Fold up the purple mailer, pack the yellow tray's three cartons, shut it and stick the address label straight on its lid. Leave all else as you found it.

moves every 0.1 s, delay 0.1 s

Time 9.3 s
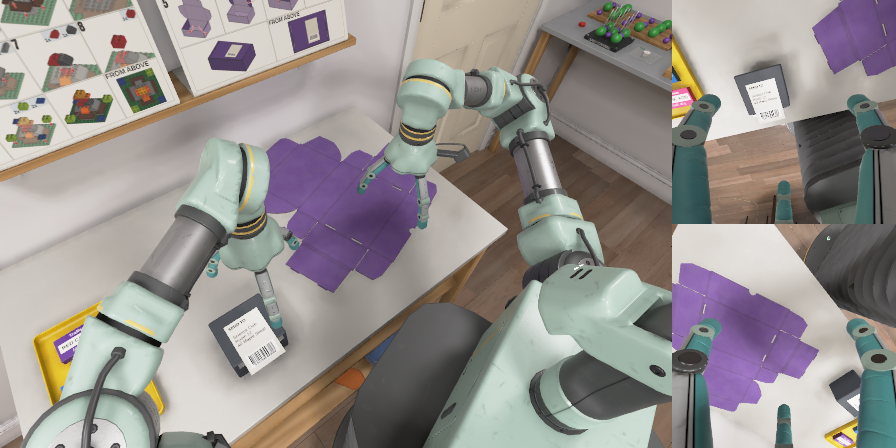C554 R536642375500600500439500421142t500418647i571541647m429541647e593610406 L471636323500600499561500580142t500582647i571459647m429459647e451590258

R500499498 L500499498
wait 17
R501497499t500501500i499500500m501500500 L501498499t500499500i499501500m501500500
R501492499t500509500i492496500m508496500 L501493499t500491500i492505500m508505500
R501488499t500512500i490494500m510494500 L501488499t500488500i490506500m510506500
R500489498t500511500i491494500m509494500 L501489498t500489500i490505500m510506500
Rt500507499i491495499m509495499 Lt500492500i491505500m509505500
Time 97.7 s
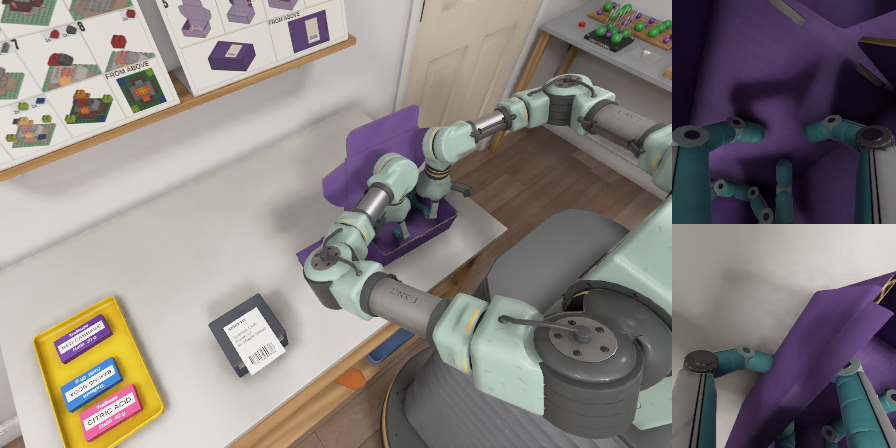C554 R567701411505600499417504444011t500479630i505507632m491507632e629621426 L539701398507599515400508495044t500531633i526485632m474485632e503641326

R501496500494500508500
R502496500494500508500
R502496500494500507500
R502496501495500507500
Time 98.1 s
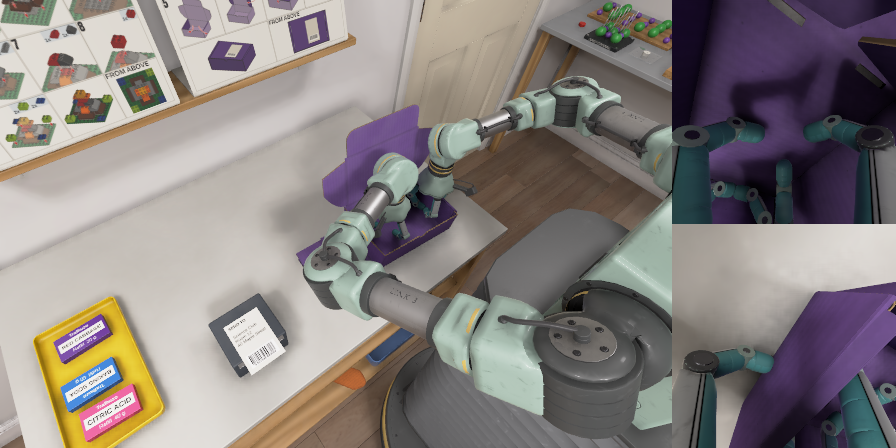C554 R567701411498600494417495444011t500480629i505507632m491507632e635623426 L539701398507599515400508495044t500531633i526485632m474485632e503641326

R502496501496500506500 Lt500504503i519494508
R502496501497500505500
R502496501498500504500m512486484
Lt500503503
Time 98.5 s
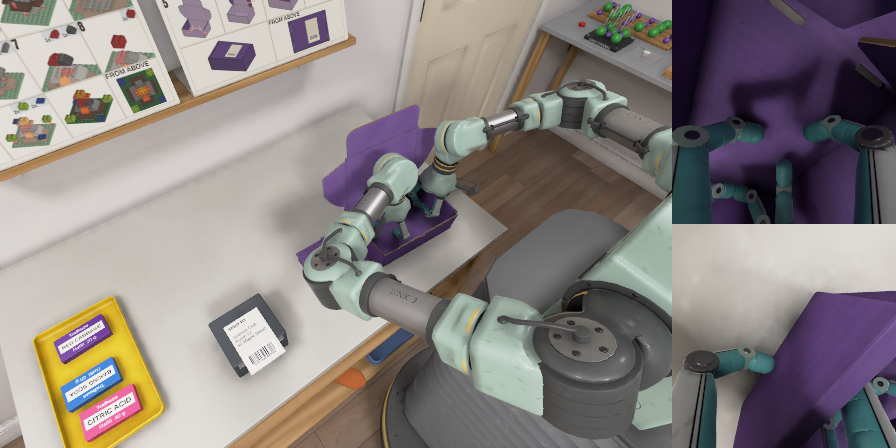C554 R567701411491599489418487445010t500480629i505507632m491507632e640625427 L539701398507599515400508495044t500530633i526484632m474485632e503641326

hold
hold
R502496502498500503500
R503496502496500506500i489484484m512486484 Li519495507
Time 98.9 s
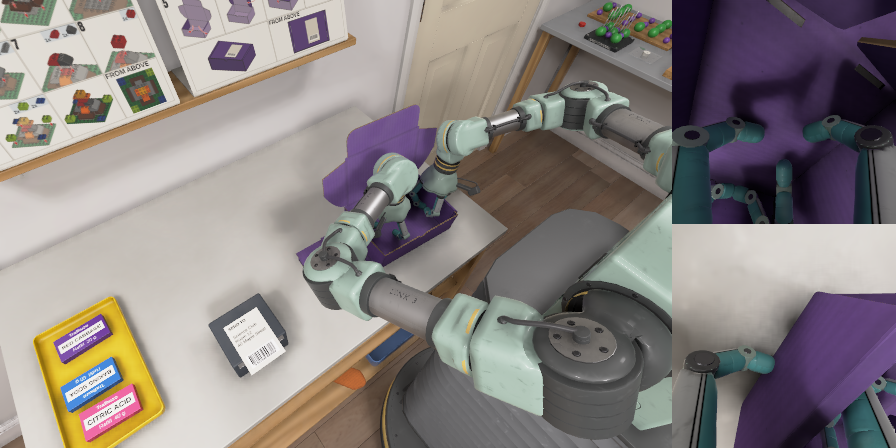C554 R567701411490599488418485445010t500481629i505507632m491507632e641626427 L539701398507599515400508495044t500530633i526484633m474485632e503640326

R503496502494500508500
R503495503494501509500 Lt500504502
R503495502494501509500t500512494i490486486m511487486
R503496502495500508500 Li519496507
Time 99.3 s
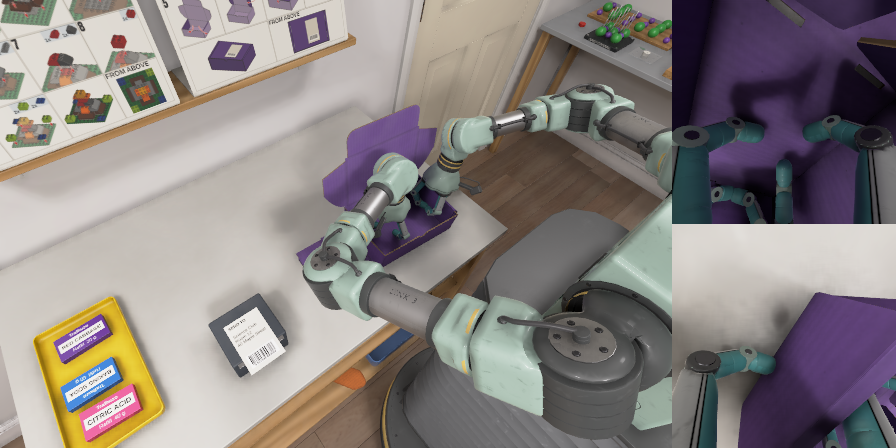C554 R567701411482597482420475446006t500482629i504504631m492504630e646628427 L539701398507599515400508495044t500530633i526484632m474485632e503640326

R503496502496500507500t500510495m510488486
R503496503496500507500 Li520496507
hold
Rt500512495i491487487m510488487
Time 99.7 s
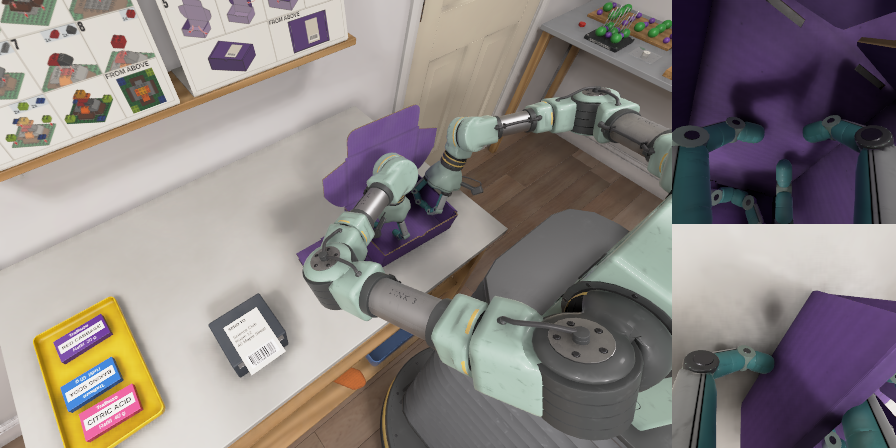C554 R567700411476595479421468448007t500480629i504504631m492504630e650629426 L539701398508598515401509495044t500530633i526484632m474485632e503641326

hold
Li520497507
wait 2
R503498502500500500500t500513494i492488488m509488487 Lt500503502
R503499502502500496500 Li521498507
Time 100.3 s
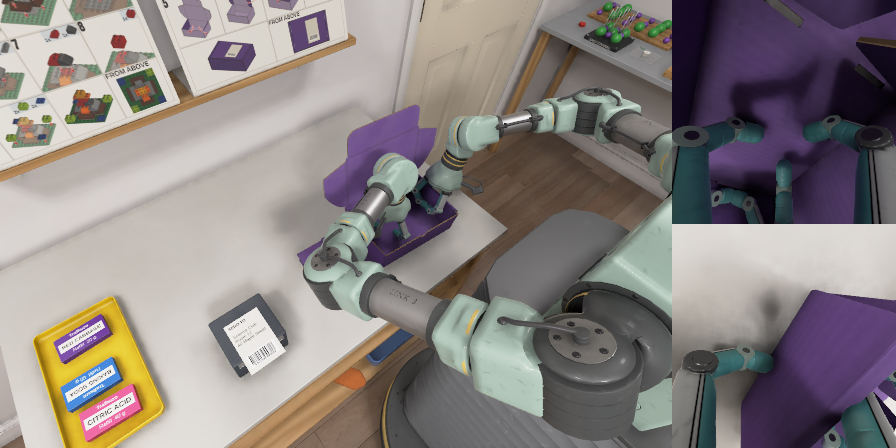C554 R567700411476595479421468448007t500479629i504504631m492503630e650629426 L539701398508598515401509495044t500530633i526484632m474485632e503641326

R503499502504499493500t500514493
R502500501505500491500t500515491i492489489m509489488
R501500501506500490500
R501500501507500489500
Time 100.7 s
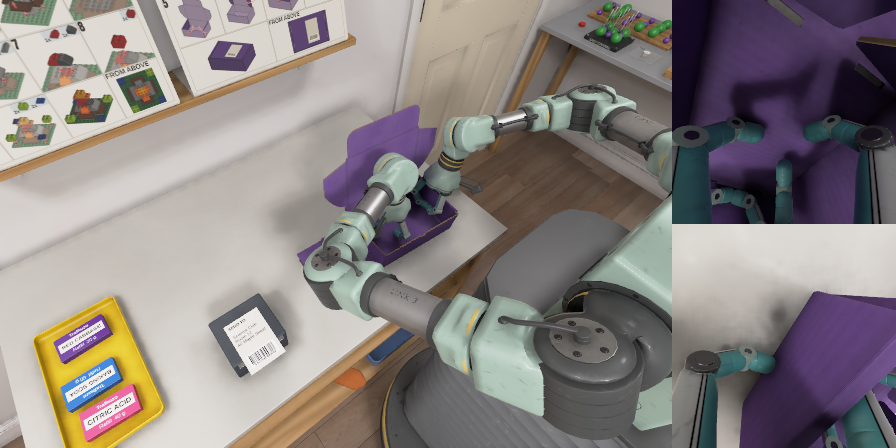C554 R567700412485598484419479446005t500481630i504503630m492503630e643626427 L539701398508599515401509494044t500530633i526484632m474485632e503641326

R501501501507500489500 Li521498507
R501501501507500489500
hold
R502501501503500496500t500514489i493489490m508489489 Li521499507
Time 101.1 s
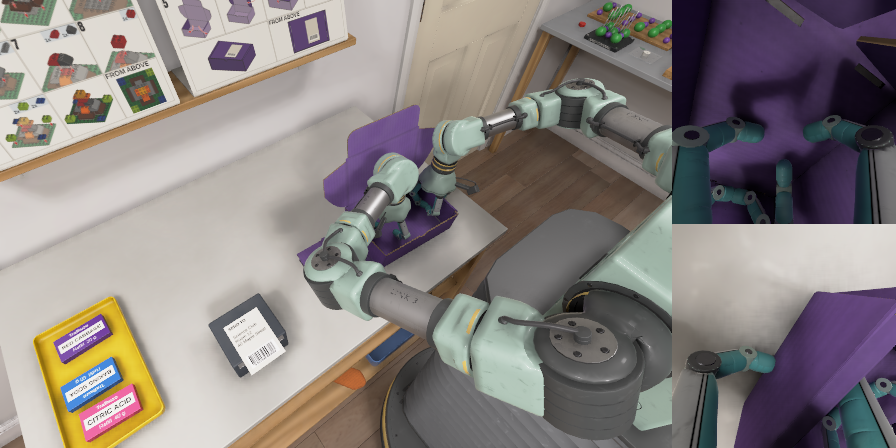C554 R567701412496600491417492445005t500481631i504503630m492503629e637624427 L539701398508599515401509494044t500530633i526484632m474485632e503641326

hold
Lt500502502
Ri493490492m508489490
R502500501t500511492i494490493m507489491 Lt500505503i525497508m496498502
R501500501500500499500t500510492i496491494m505490492 L498507495t500510511i536491514m489494512
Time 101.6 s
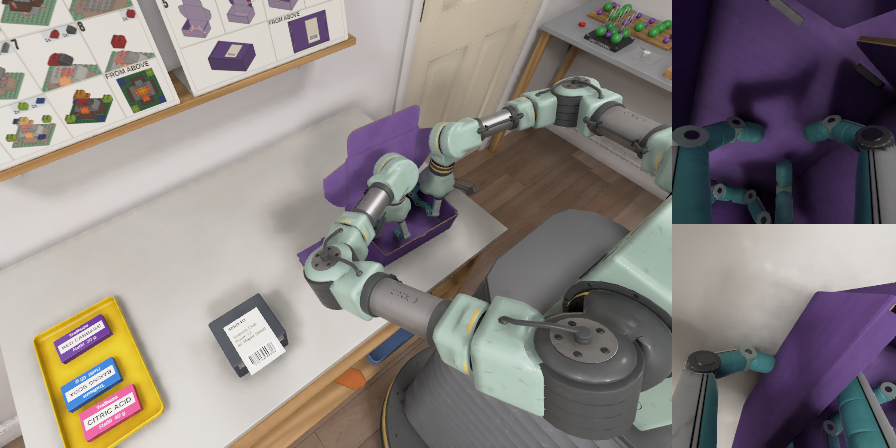C554 R567701412499600494417495444005t500481631i504503630m492503629e635623426 L539701398508599515401509494044t500530633i526484633m474485632e503641326

Rt500509493i497491495m504491494 L498501495t500525517i540489514m485491514
Ri498492496m503492495 L499493494t500527515m488493510
R501500501500500499500i499492497m503493496 L500487493t500525508i537487506
Rm502494496 L501474494500501500500t500519502i530489501
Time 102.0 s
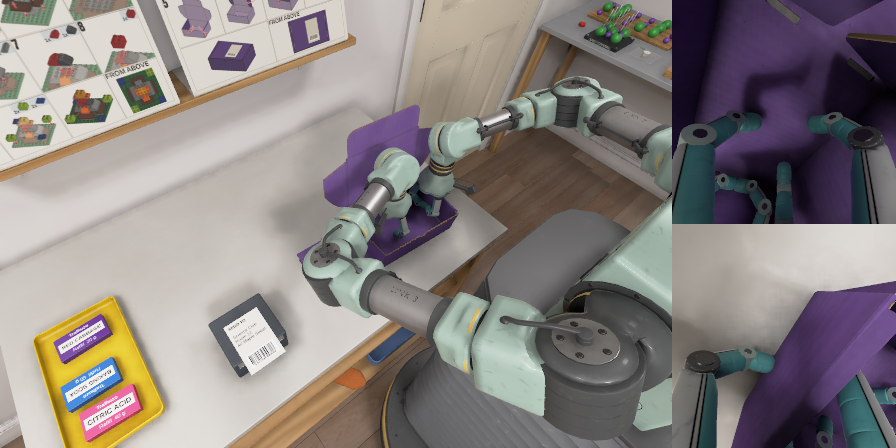C554 R567701412499600493417495444005t500481630i504502630m492502629e635623426 L539697399507599515400508495070t500541646i538484645m460477646e502638327

Ri500493497 L504457497t500515498i508493499e492477505
R502500498500500499500t500509494i500493498 L512443497501497499500t500510497i492495499
Rm501494497 L520445493499493500500t500497498i488497500
L531459487496485500500t500485499i489500500
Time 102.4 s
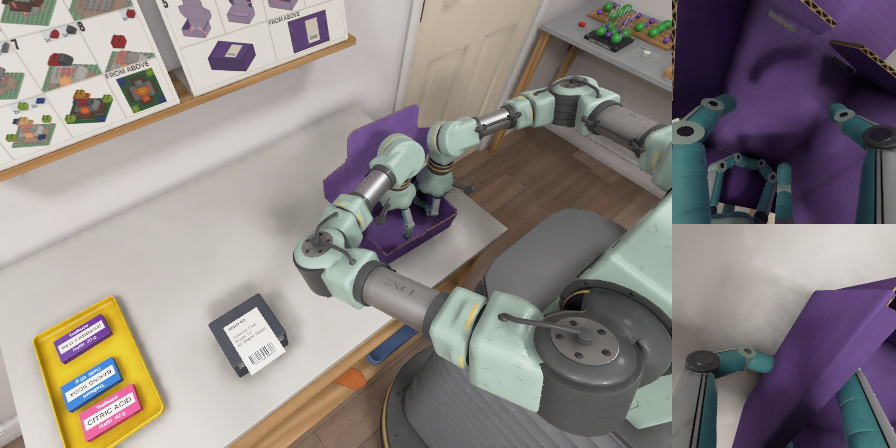C554 R567701412500600493417496444006t500481630i504502630m492502629e635623426 L540685397507599515401508494103t500563648i560472647m458476647e499631329

L541472483494478501500i489504500
L548484479493473501500t500492500i490505500
Rt500510493i500494499m501495498 L549487478493471501500t500502500i496502500
L549489477493470500500t500501500i496502500
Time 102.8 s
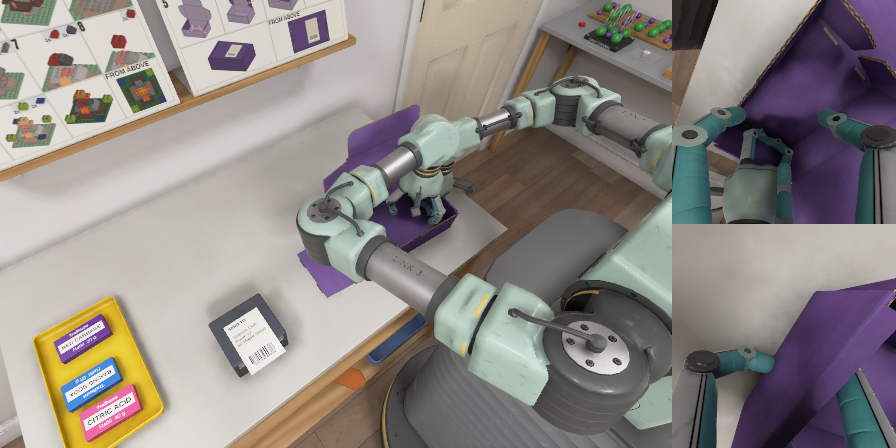C554 R567701412500600493417496444006t500481630i504502630m492502629e634623426 L553674392503599511404507471085t500549647i546473647m458476647e501618337

L549490478493470500500t500496499i494503499m506503499
L548494483493473500500t500487498i486508498m515508497e531480528
L544500490494478500500t500497500i497502500m502501500e532490525
L534509501496486500500t500503501i503498501m494497501e530505520
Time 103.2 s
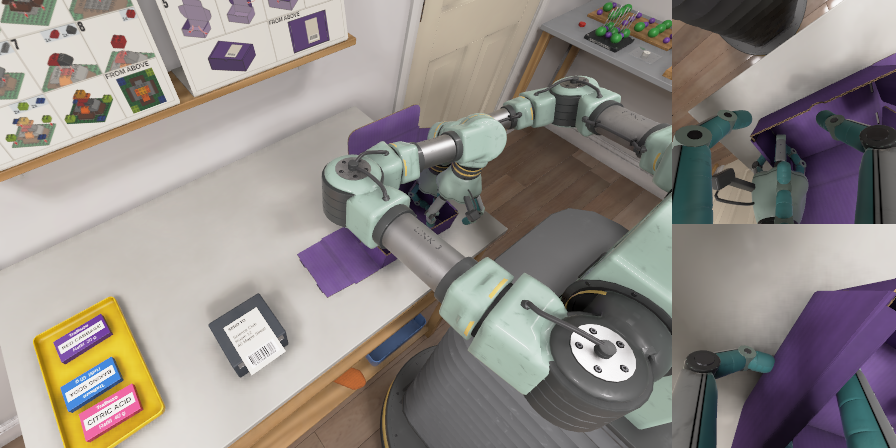C554 R567701412500600493417496444006t500481630i504502630m492502629e634623426 L570671385500600504421502439072t500545646i539478646m464479646e510607347

Rt500510492 L524515510498493500500t500506501
L513513510
L506507505
hold
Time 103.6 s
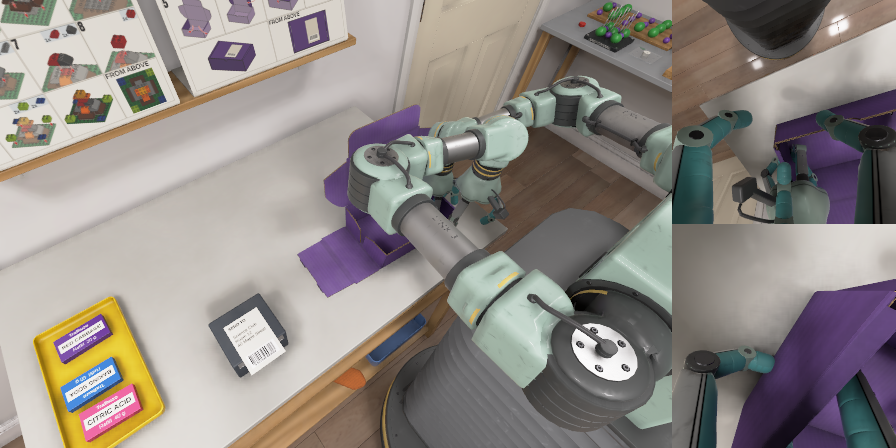C554 R568701412500600493417496444006t500481630i504502630m492502629e634623426 L581675387499600499429499429080t500548647i541476647m458476647e520609353

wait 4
L499498499
hold
hold
L499504499
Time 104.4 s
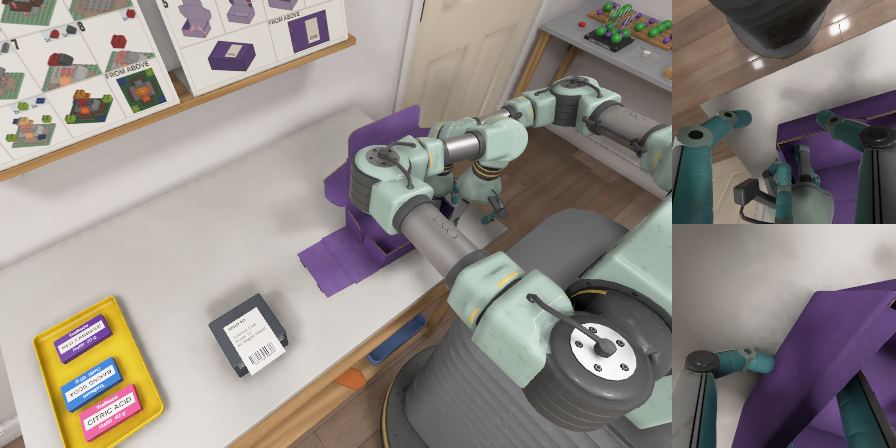C554 R568701412500600493417496444006t500481630i504502630m492502629e634623426 L581675387500600500429500430080t500548647i542476647m458476647e520610353

L500510499
L499513499
L500512499
L499510498
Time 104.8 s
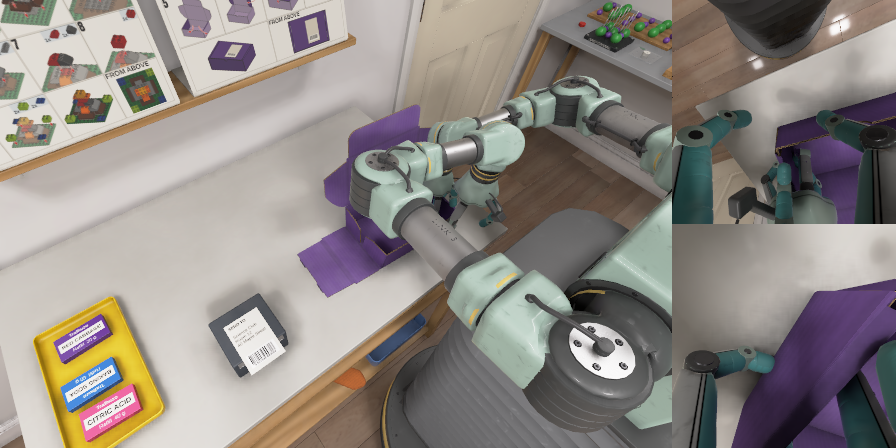C554 R568701412500600493417496444006t500481630i504502630m492502629e634623426 L580679388500600500429499430080t500548647i542476647m458476647e520612353

L499511497
L498514497m499499501
L498517497m499499502
Lm498499503
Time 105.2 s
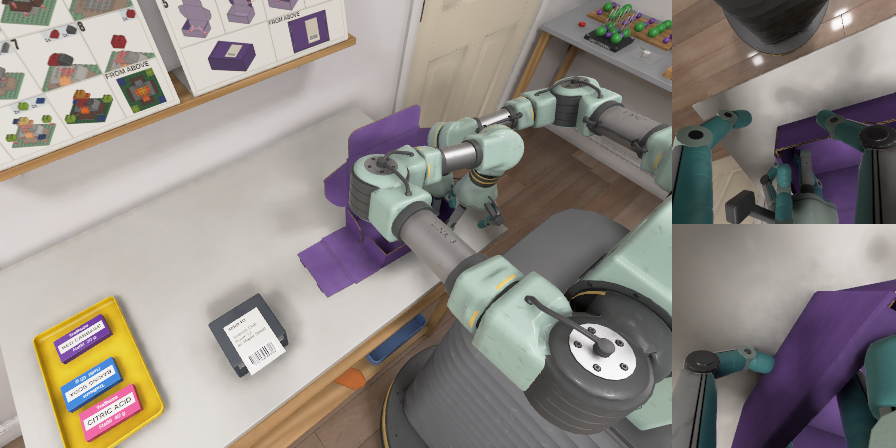C554 R568701412500600493417496444006t500481630i504502630m492502629e634623426 L580680388499600503429502430080t500548647i542476647m459476644e520613353

L499515495496500499500m497498504
Lm496498505
Ri501495499m501495498
Lm495498506
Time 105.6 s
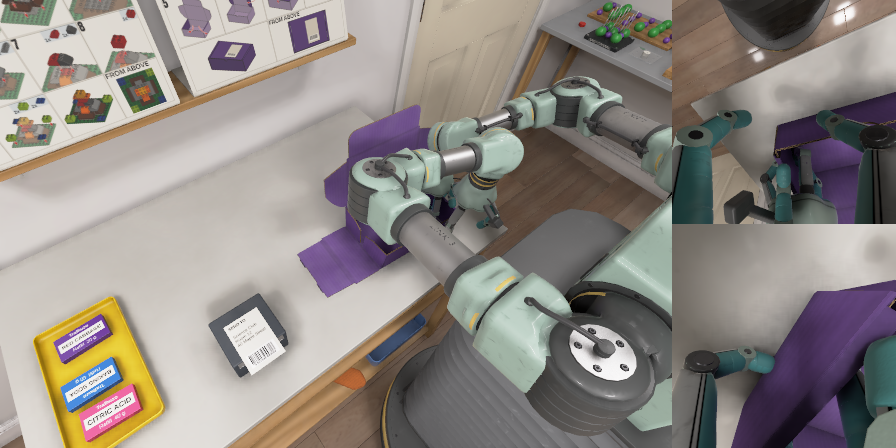C554 R568701412500600493417496444006t500481630i504502630m492502629e634623426 L580681388499600506429503430079t500548647i542476647m460476643e519614352

Rt500508494i501496500m500496499
R500500499501500498500t500506495i502497500m499498500 Lm494497506
R500500499502500496500t500505497i502498501m498499501
R500500500504500495500t500504498i502498501
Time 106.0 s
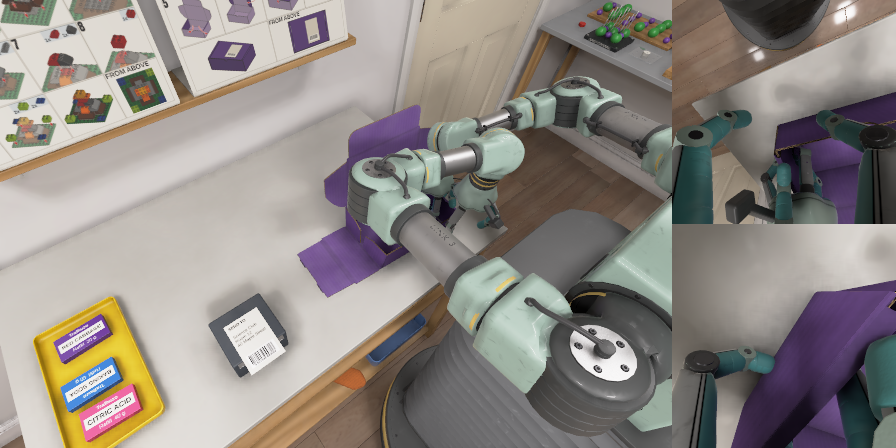C554 R568701412501600494417497444007t500481629i505503630m491503629e634623426 L580680388499600506429504430079t500548647i542476647m459477645e519614352

R500500500504500494500t500503499i502499501m498500501 Lm493496505
R501500500504500494500
R501500501503500494500t500507498i499497501m501498501
Rt500506498m502498500 Lm492496505
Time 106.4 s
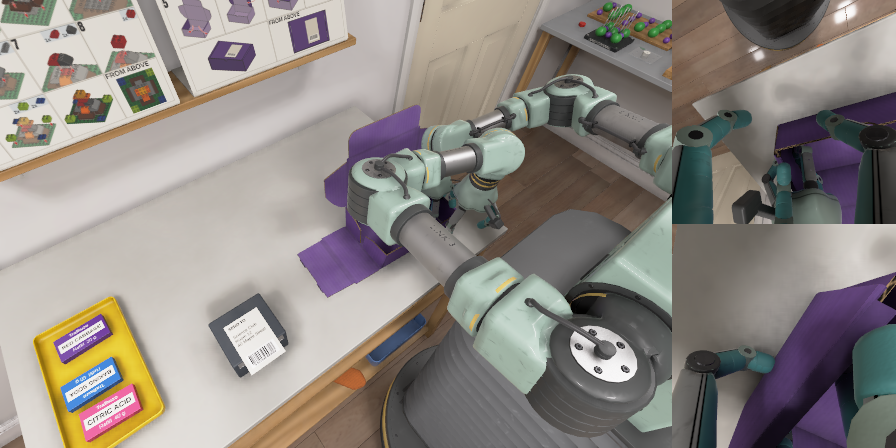C554 R568701412508600498417506444008t500481630i506504631m490504630e630622425 L580680388499600506429504430080t500548647i542476647m459476646e519614352

Ri499497500
R501501500t500505498 Lm491496504
hold
Rt500504498 Lm491495503
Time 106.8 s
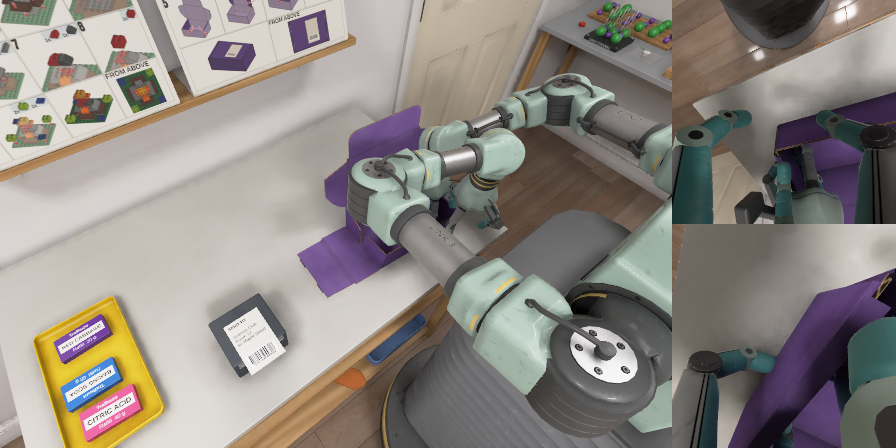C554 R568701412510599499417508444008t500482631i505504632m490504632e628621425 L580680388499600507429504430080t500548647i542476647m459477647e519614352

Lm490495503
hold
Rt500503498m501498499 Lm490494503
R500500500499500502500t500501500i500499500m500499500
R500499501498500504500t500499500i501500500m499500500 Lm490494503
R500498501497500505500t500498500i502501500m498501500 Lm489494503
R500497501497500505500t500497500i503502500m497502500
R500496501496500506500t500496500i504503500m496503500 Lm489494502
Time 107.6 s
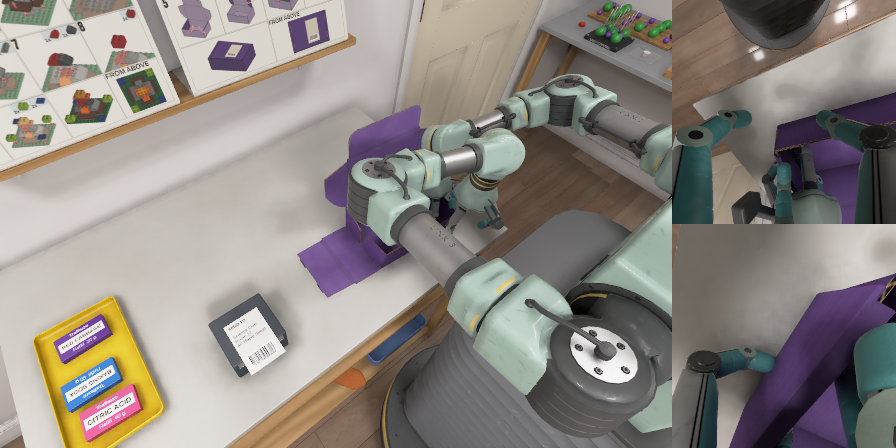C554 R568701412507600497417504444010t500480631i506504633m489504632e630622426 L580680387499600507429504430080t500548647i542476647m459476647e519614352

R500496501497501506500t500493501i514507500m492505501
Rt500497501i512506500m493505501 Lm489494502
R500499501499500502500t500501501
Lm488496503
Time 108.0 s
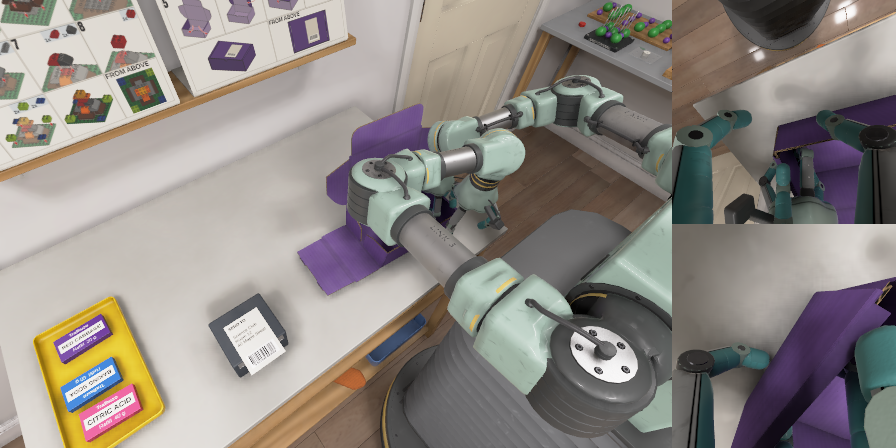C554 R568700412500600494417497445027t500474632i516510632m483509632e634622426 L580680387500600506429504430081t500548647i542476647m458474646e519614352

Ri501500500m499501500
hold
R500499500 Lm488498503
hold
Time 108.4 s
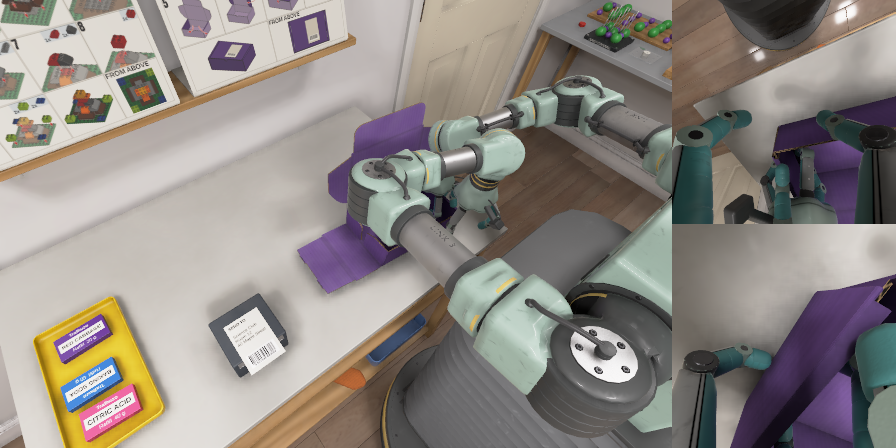C554 R568700412500600493417496444030t500477632i520511632m480511633e635623426 L580680387500600506429504430081t500548647i542476647m458473646e519615352

Lm488499503
hold
Lm488499503
hold
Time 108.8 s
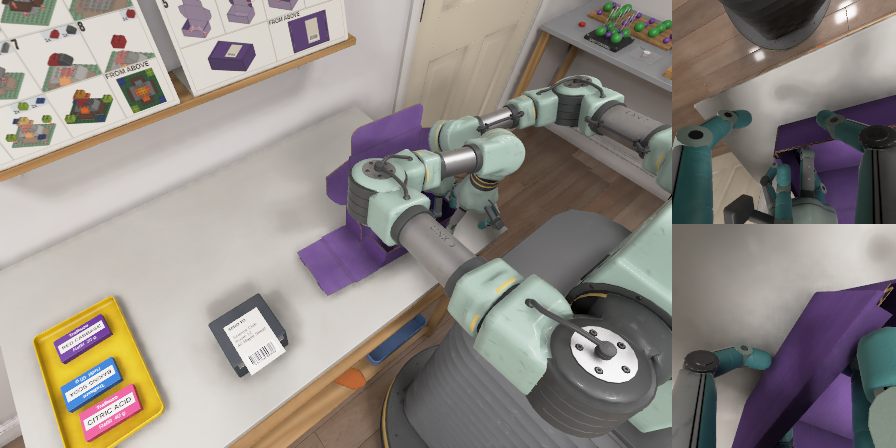C554 R568700412500600493417496444030t500477632i520511632m480511633e635622426 L581680387500600506429504430081t500548647i542476647m457476646e519615352

R500501501
hold
R500501501 Lm489496503
hold
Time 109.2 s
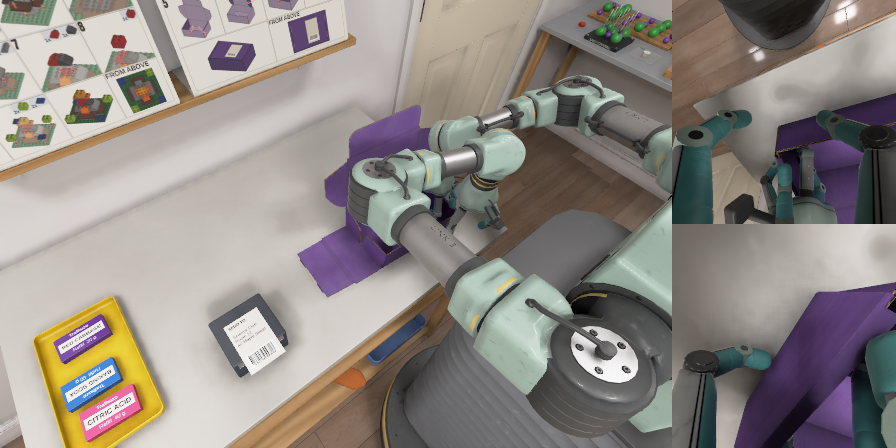C554 R568700413500600493417496444030t500477632i520511632m480511633e635623426 L581680387500600506428504430081t500548647i542476647m457477646e519614352

hold
R499495502502501500500t500502500i498499499m502499499 Lm489495503
R498489504503501500500t500506497i492495495m508496495
R498477505504501500500t500502500i497498499m503499499
R499468504t500506497i492496496m508496496 Lm489495503
R500461502t500500501i500500501m500500501
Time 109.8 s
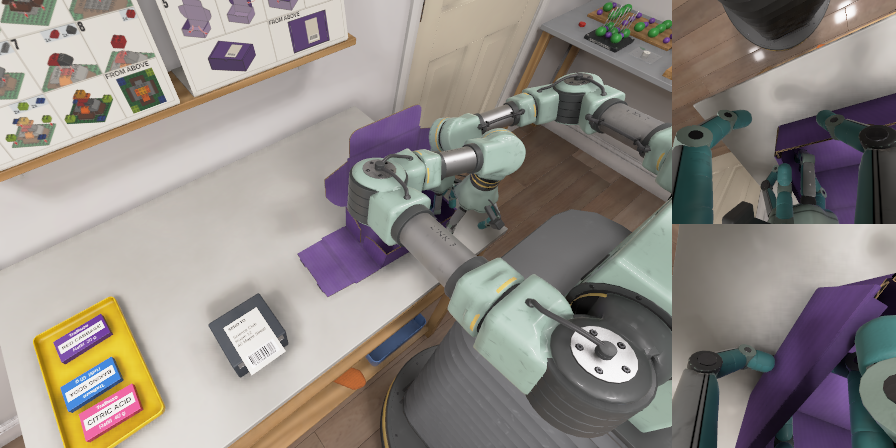C554 R567697414500600496416498445020t500481631i515508630m485509630e634620427 L581680387499600506429504430081t500548647i542476647m457476646e519614352

R501460501t500504499i495497498m505497498
R505467504500500500500t500497502i505502503m495502503 Lm489494503
R510478507t500498502
R510493506i505503503m495503503 L498515498
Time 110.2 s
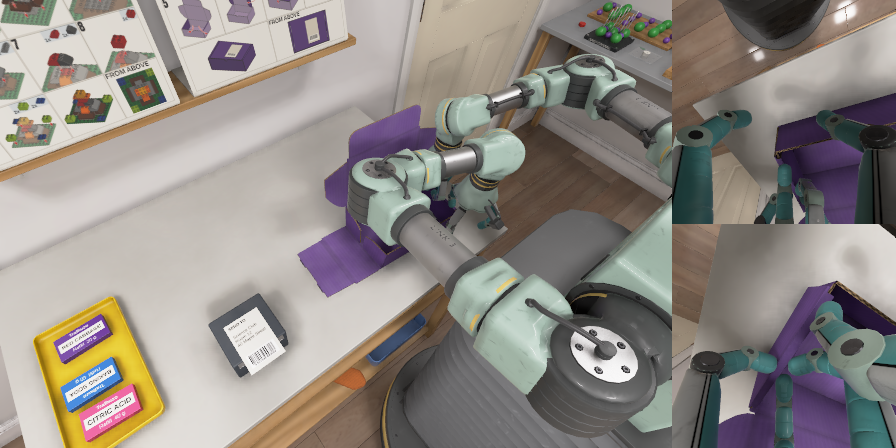C554 R568684415500600498416498445014t500483631i512507629m488507630e636611429 L580680388499600506429504430082t500548647i542476647m456476646e519614352

R506504503500500500500 Lm491495503
R501510501
R499511500
R499510500 Lm492496503
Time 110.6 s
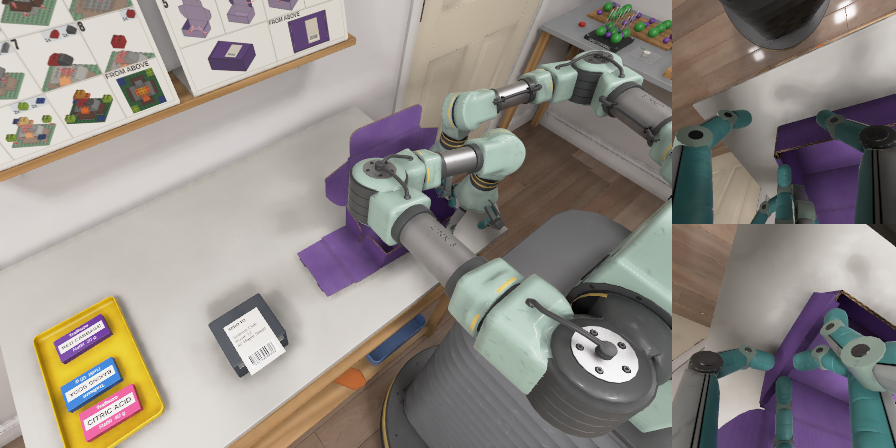C554 R570683416499600498416498445023t500480633i517510632m483510632e638610430 L580680388499600506429504430082t500548647i542476647m456475646e519614352

R500511500
Ri500501502m499501502
Rm499502503 Lm493496503
R502510501m499502504 Lm494496503
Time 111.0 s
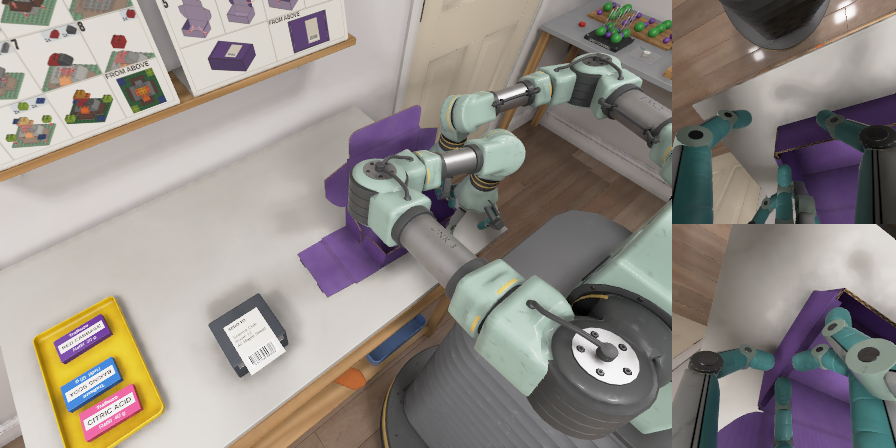C554 R570684416498600498416498445022t500480633i517508630m483508630e638611429 L580680387499600506429504430082t500548647i542476647m456475646e519615352

Ri500503504
Rm498503505
Lm494497503
Ri500504505m497505506 Lm494498503
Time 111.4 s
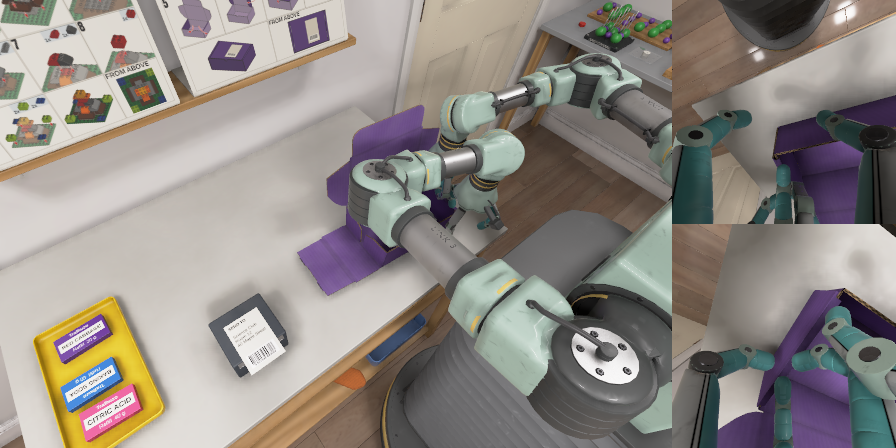C554 R570684416498600498416498445021t500480633i517508630m484508630e638612429 L580681387499600506429504430082t500548647i542476647m456474646e519615352

hold
R501510500i501505505 Lm495499503
R501512500i502505505m496506506
R501513499
R501514499i503505506m495507507 Lm496499503
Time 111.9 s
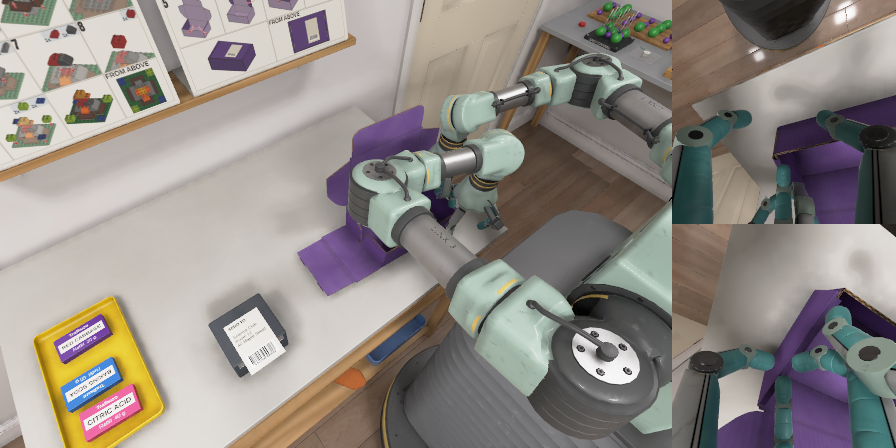C554 R570684416498600498416498445021t500480633i516509631m485508631e638611429 L580681387500600506429504430082t500548647i542476647m456474647e519615352

Lm496500503
Ri504506506m494508507
Ri504506507m494508508 Lm497500503
Rm493508508
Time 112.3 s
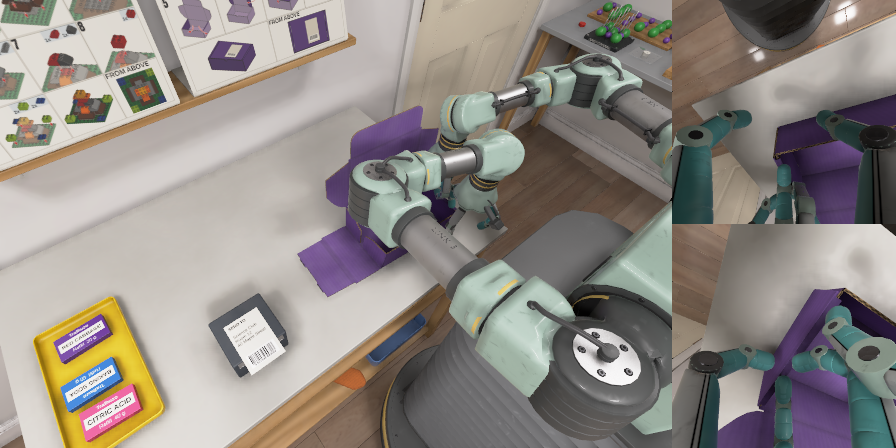C554 R569684416498600498416497445021t500480633i516509631m485508631e638612429 L580681387500600506429504430082t500548647i542476647m456475647e519615352

Ri505506507m493509508
Rt500498499i507507507m490510508
R502510500t500489501i516513507m481515507 L499512499m498499503
R502505500t500490501i518514507m478517507 L499509500
R500499499500498499500i520513507m476516507 L499507501493499499500m498499503
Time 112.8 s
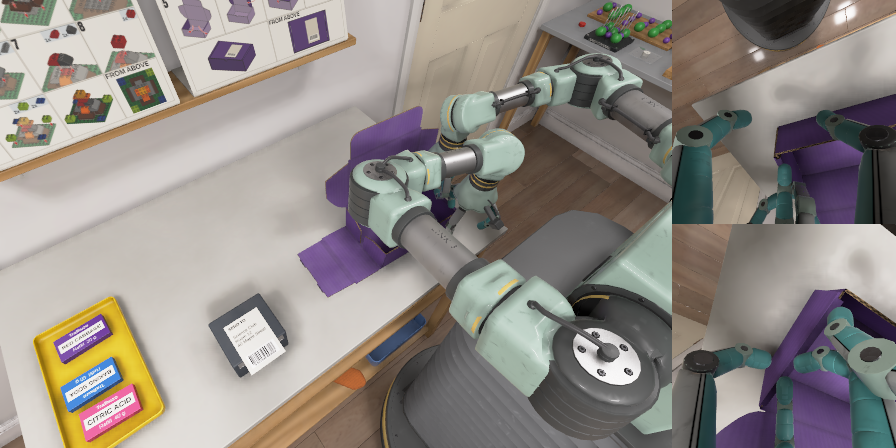C554 R570684417498600498416498445029t500474633i517512631m483512631e638612429 L580681388499600506429504430081t500548647i542476647m457476647e519615352

R498493498500496500500t500498499i519511506m478513506 L499504501
R495485496500492502500i516508504m491504502 L500499499
R492475495500488504500i498497497m507493496 L500492498m495497502
R493478494500489503500i491492496m512490496 L498482492m493497502
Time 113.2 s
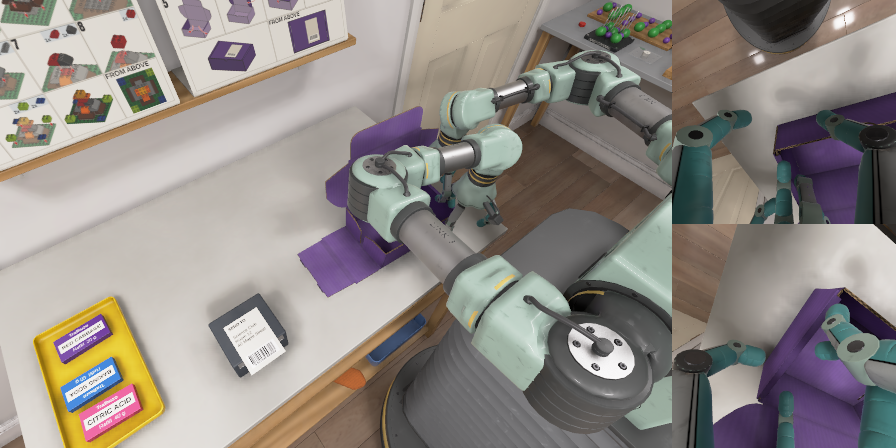C554 R568681416497600498420496441063t500470633i537524637m462525637e638610430 L580680389500600503429502429079t500548647i542476647m460477648e519614352

R496487495500493502500i490492496 L494473486m495498500e489481496
Rt500499501m505496498 L484472476m501501498e479481489
L473480468m503501497e469487480
L464487464e462489473
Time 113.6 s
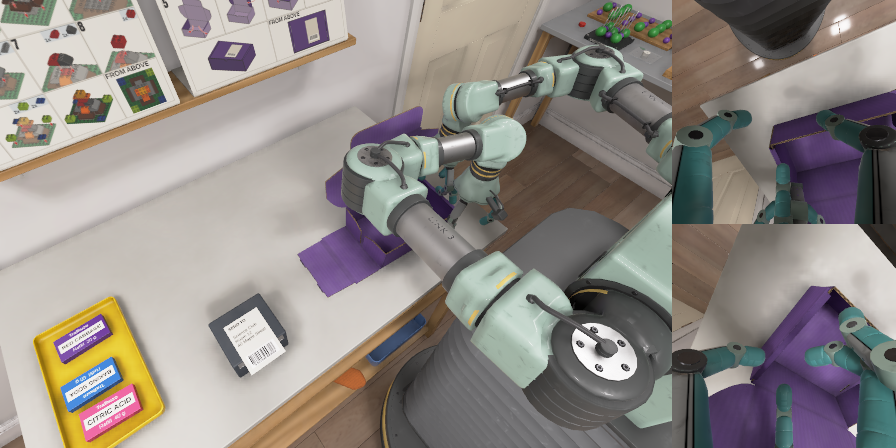C554 R567677415495600497425495434045t500469634i525517633m473515633e638607430 L576671382500600500429500430080t500548647i542476647m460473648e514606350

L460490463m498503498e459491468
Rt500501499 L472494471500499500500e472497476
L485497484m499500500
L496498495m499500501
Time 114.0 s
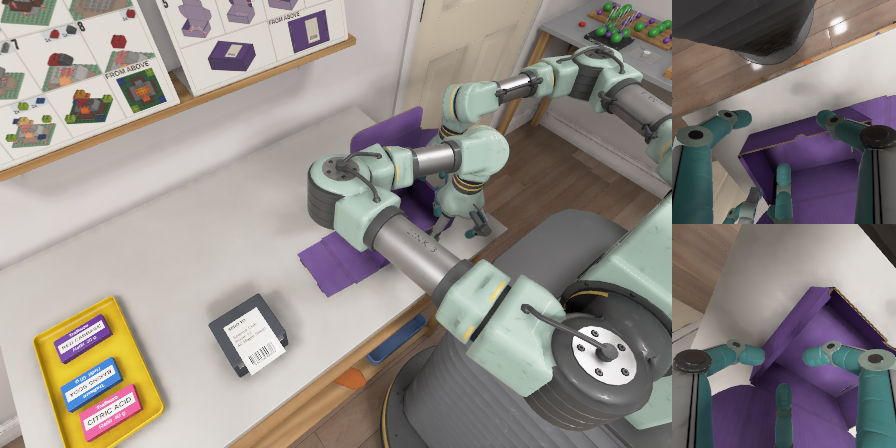C554 R567677415495600497425495434044t500470633i526515633m474515633e638608430 L565669372500600501430501429080t500548647i542476647m458476646e504604341

L500499499
hold
hold
hold
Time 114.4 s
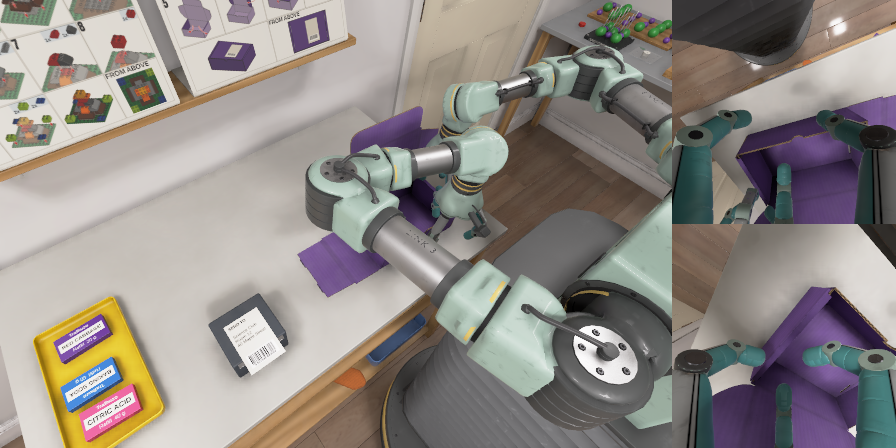C554 R567677415495600497425494434044t500470633i526515633m474515633e638608430 L565669372500600500430500429081t500548647i542476647m457476647e503604341

hold
R500498497
hold
hold
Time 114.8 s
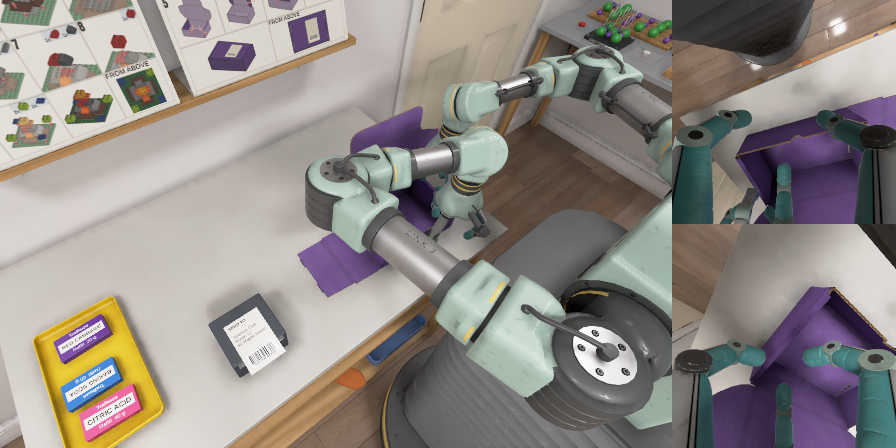C554 R567677415495600497425494434044t500470633i526515633m474515633e638608430 L565669372500600500430500429081t500548647i542476647m457476647e503604341

hold
L476499498502503498500t500497500i498501500m502501500
L452500498503506496500t500490494i491506492m509505493
L431500498504508494500t500488490i490506490m510506491
R499500498500501500500 L428501497505509494500t500488488i489506487m511506488
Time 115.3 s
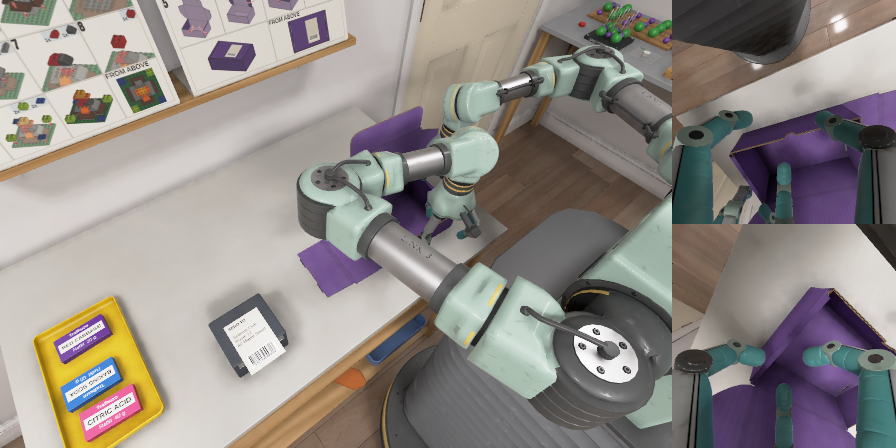C554 R567677415495600497425494434044t500470633i526515633m474515633e638608430 L559669372502600502428503431073t500544645i538478645m461477645e497605335

R506505501499505501500 L429500498505509494500t500490494i497502499m504502499e466522439
R513511504498510502500 L431501497505509495500t500493499i491505498m510506497e473521442
R516515505497511503500 L431502495505508494500t500503502i497502497m504502496e479520444
R513515505498510502500 L432504492506507493500t500504500i499501496m501501495e483519444
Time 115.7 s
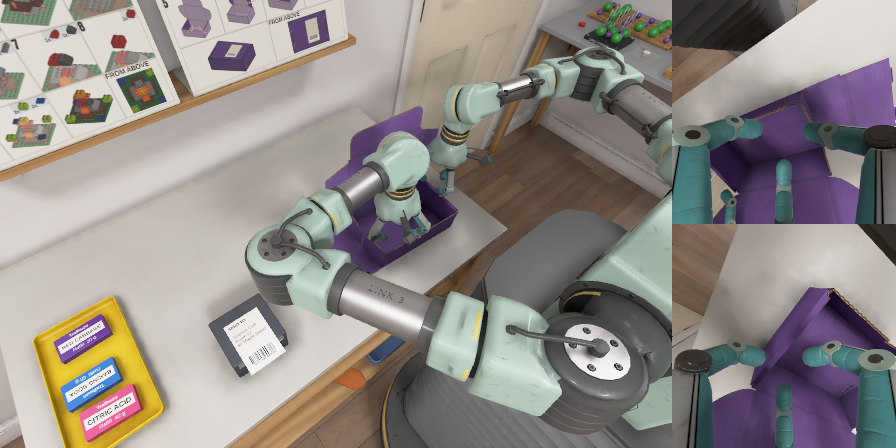C554 R568679415494600496422493438044t500470633i526515633m474515633e641609430 L533669371511599507421513440048t500530635i528484637m471483638e484612312

R508513502 L432507487507505491500t500502496i501499497m499499497
R503511500 L434510481508503490500t500497497i499500499m501501499
R501507499 L437516478509501488500t500494499i491505495m509505495
R501503499500500500500 L443522478510501486500t500500501i501500500m499500500
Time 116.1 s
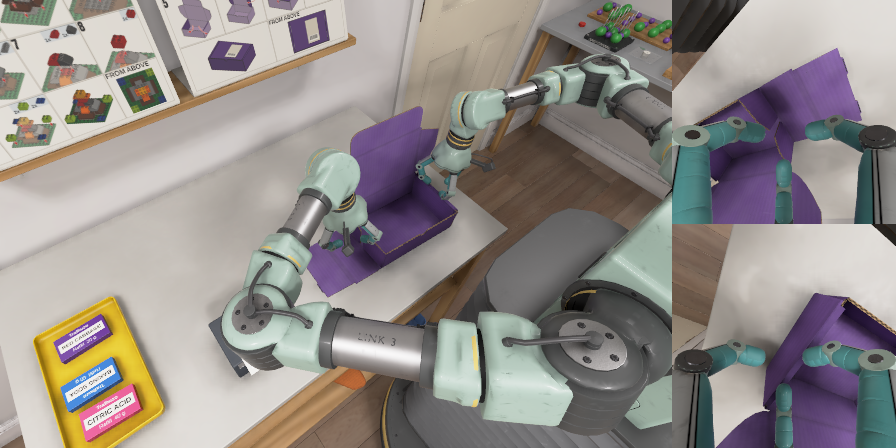C554 R572684417492600495417490445044t500470633i526515632m474515632e645613430 L509672368522597513419525446045t500532633i526485633m474485633e478619292

R502502500m500501501 L457532483511500484500t500500499m497498501
L471541490512500482500i505497502
R503502501i501501502 L484547495513500481500m498499501
R504502501m500501502 L491546498513500482500
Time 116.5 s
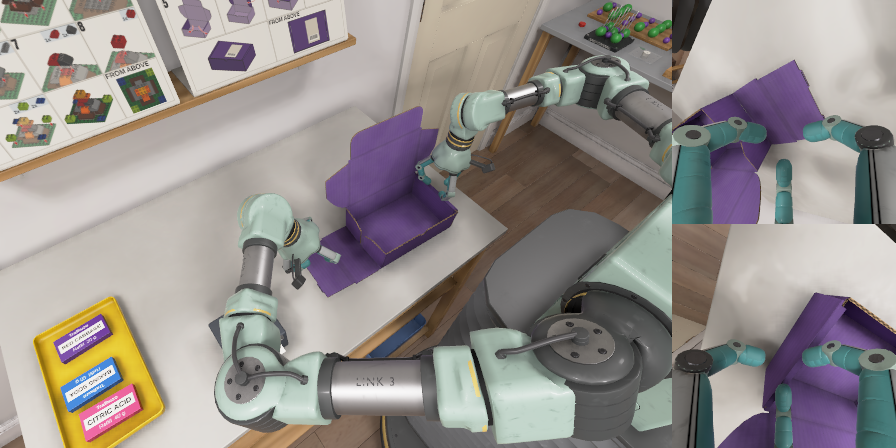C554 R572684417492600495417490445044t500470633i526514632m474515632e645613430 L493682361540588525426547451044t500530633i526485632m474485632e479627277

R504502502500500500500i500501502 L496532499509500488500
R505502502
R505503502 L501502500
R505503502
